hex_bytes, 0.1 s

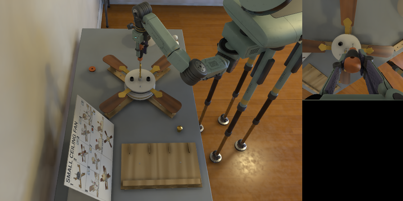R -4 992 1080, 0 100 0, 61 0 79, 31. Base. Camera 2042, 4 79 61, 100 -5 0

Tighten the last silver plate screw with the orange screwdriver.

7FF7F6800801802AA1C9A800800800
